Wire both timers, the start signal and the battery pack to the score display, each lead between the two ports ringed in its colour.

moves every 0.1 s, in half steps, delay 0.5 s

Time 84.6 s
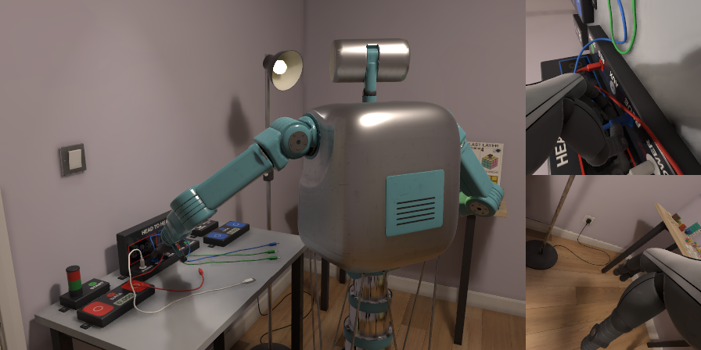C514 R625670650500600500462500593096t515488623i521606624m504606625e674602570 L402656591423563512478493403002t517466607i518444609m506455563e454585504

Lt500501499i500499500m500500504
hold
Lt500499500
hold
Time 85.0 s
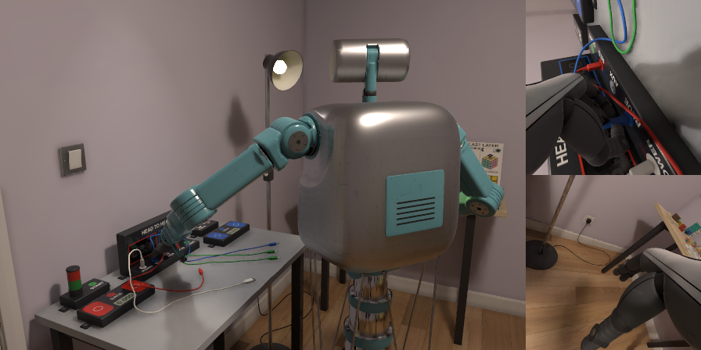C514 R625670650500600500462500593096t515488623i521606624m504606625e674602570 L402655591423563512478493403008t517470607i518437608m506457570e454585504

hold
L509494499
L521486499501500497500t500501500
L538474501501496483500
L555468502501492471500
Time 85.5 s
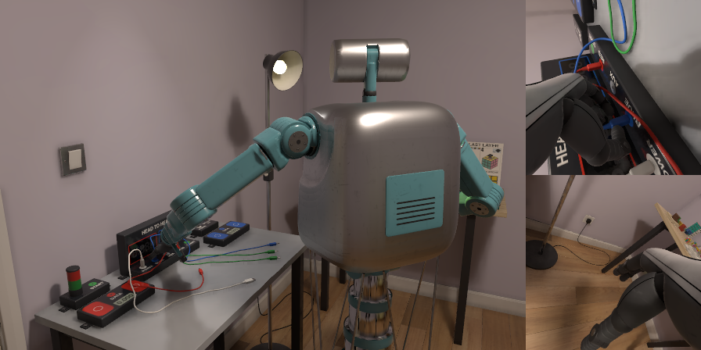C514 R625670650500600500462500593096t515488623i521606624m504606625e674602570 L402655591423563512478493403009t518470606i518435608m506457574e454585504

L571468506500490465500e473446493
L580474508501490462500
L582478512501492462500
L584480515502492464500
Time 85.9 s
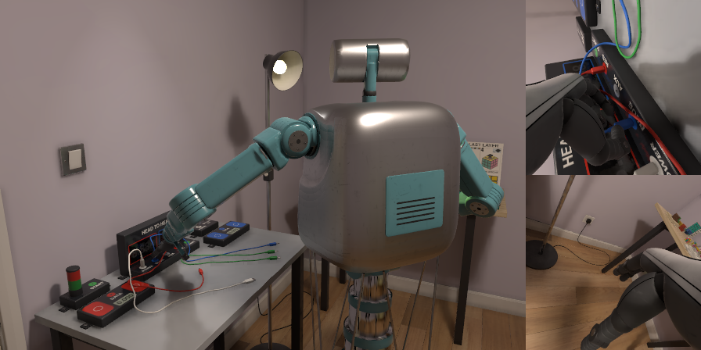C514 R625670650500600500462500593096t515488623i521606624m504606625e674602570 L407653590427567512479494402010t518471606i518435608m506457574e453581502

L583484518502490464500
L581488519501490462500
L581492519501492462500
L581494519503492463500
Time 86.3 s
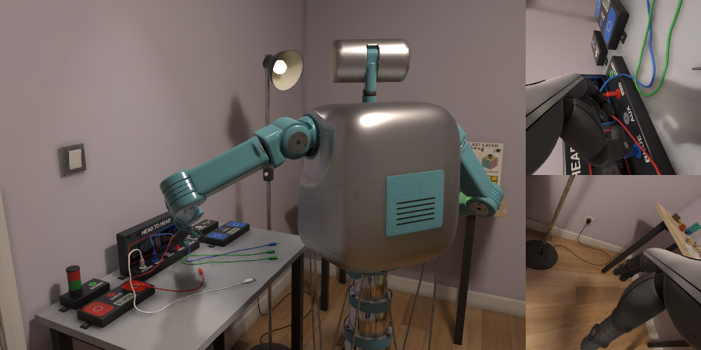C514 R625670650500600500462500593096t515488623i521606624m504606625e674602570 L424647592446584508485500401010t517471606i518435608m506457574e448572501

L582498520503490463500
L582500520502490464500
L581502522502492464500
L581504522502492464500
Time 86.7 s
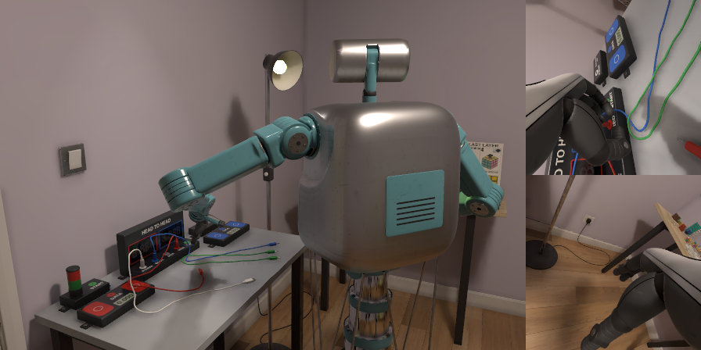C514 R625670650500600500462500593096t515488623i521606624m504606625e674602570 L443645596471595505493503400010t517471606i518435608m506457574e448573502

L581508522502490464500
L581510522502490464500
L581516522502492464500
L579520523502492464500
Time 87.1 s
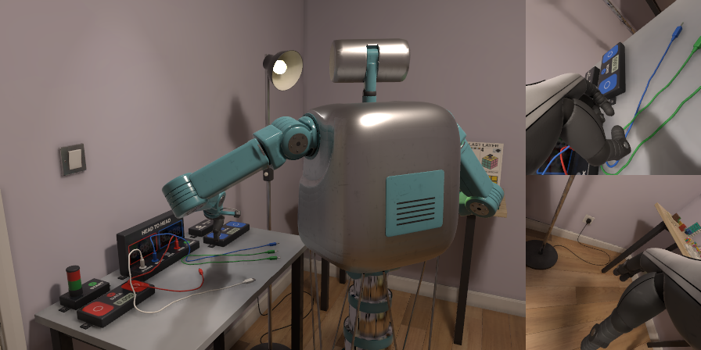C514 R625670650500600500462500593096t515488623i521606624m504606625e674602570 L462645600497600506501506400010t517471606i518435608m506457574e450578505

L578526521501490462500
L572534519502490464500
L559540516503490463500
L542542512502492464500
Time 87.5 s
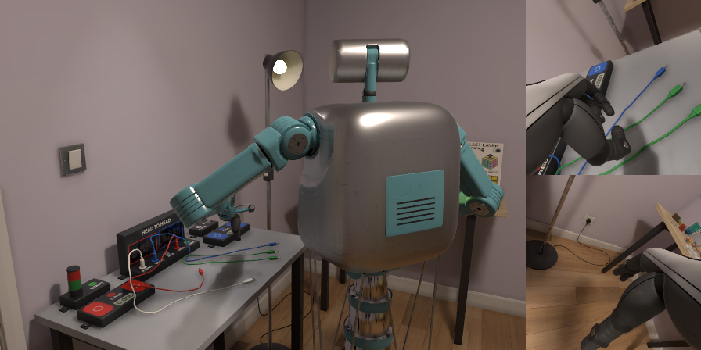C514 R625670650500600500462500593096t515488623i521606624m504606625e674602570 L481647605523597508510505401010t517471606i518435608m506457574e455587508

L522536505500494469500
L507526503503494477500e497498511
L500512500502496487500
hold
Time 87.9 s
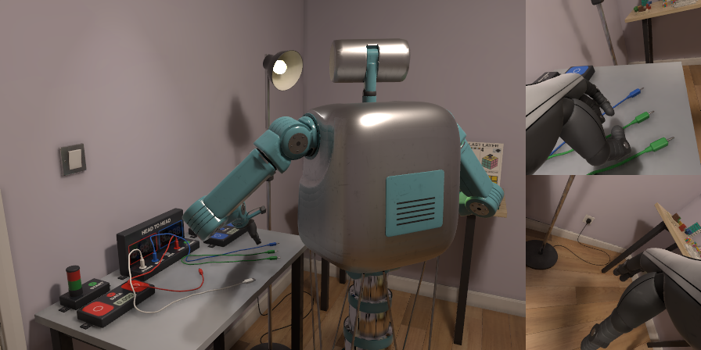C514 R625670650500600500462500593096t515488623i521606624m504606625e674602570 L497653610549587511518503402010t517471606i518435608m506457574e462596511

L500500500
hold
L500502504
L511512522
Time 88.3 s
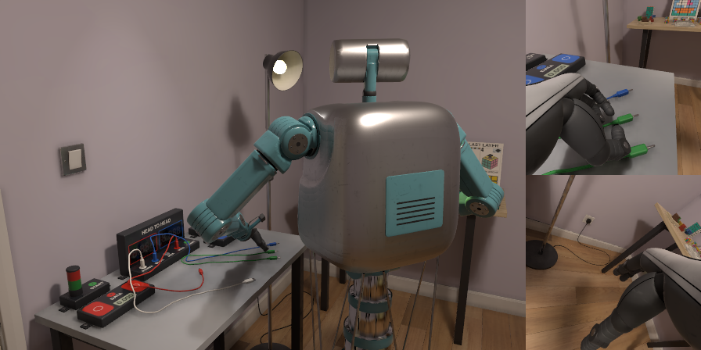C514 R625670650500600500462500593096t515488623i521606624m504606625e674602570 L500659611563577514523500403010t517471606i518435608m506457574e462597514

L519522540502502499500
L519530540
L514532527
L507528512
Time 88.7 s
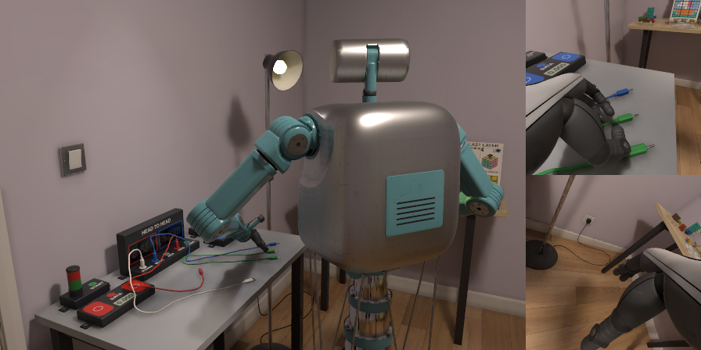C514 R625670650500600500462500593096t515488623i521606624m504606625e674602570 L500659611563577514522500403010t517471606i518435608m506457574e462597514

L501522502
L497514499
hold
hold
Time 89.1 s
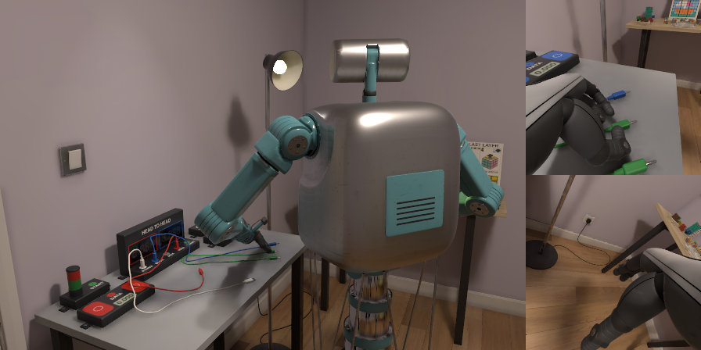C514 R625670650500600500462500593096t515488623i521606624m504606625e674602570 L504665618563576514522500402010t517471606i518435608m506457574e467601522

hold
Lt500495500i500505500
hold
Li501505500
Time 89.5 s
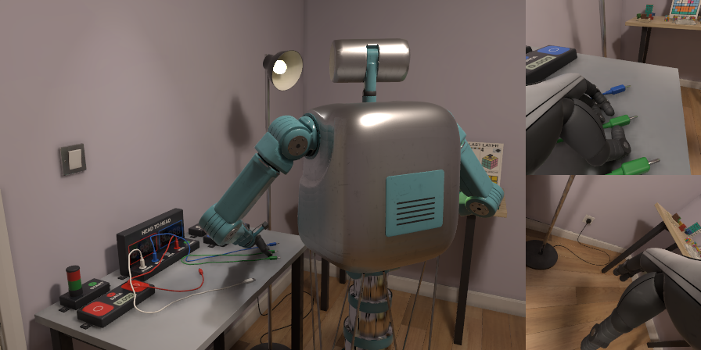C514 R625670650500600500462500593096t515488623i521606624m504606625e674602570 L504668619563576514522500402010t518471606i518435608m506457574e469603523

Li501505500
Lt500498500i501505500
Lt500502500i500501500
Lt501491495i502510494m500500499
Lt502481489i504518488m500500497
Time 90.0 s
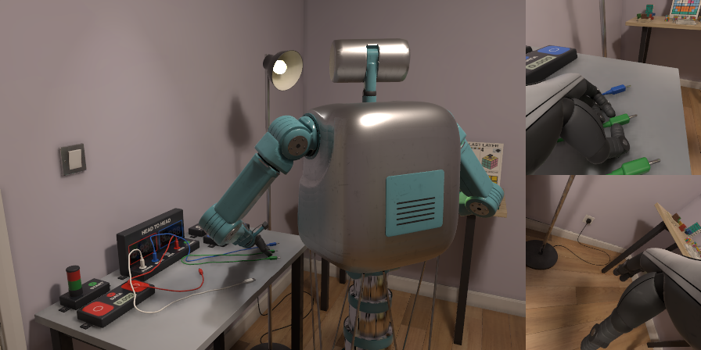C514 R625670650500600500462500593096t515488623i521606624m504606625e674602570 L504668619563576514522500402004t518467606i518440608m506457574e469603523

Lt503475483i505523482
Lt503478486i504521485m500500497
Lt502482489i504518488m500500497
Lt502486492i503515491m500500497
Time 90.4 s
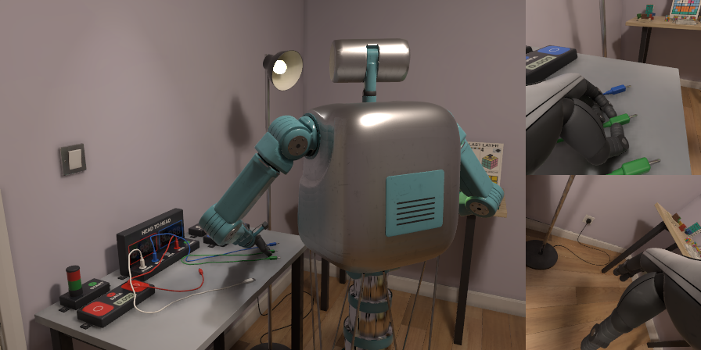C514 R625670650500600500462500593096t515488623i521606624m504606625e674602570 L504668619563576514522500402001t518466606i519443608m506457574e469602523

Lt501489493i502513492m500500497
Lm500500497
hold
Lm500500497
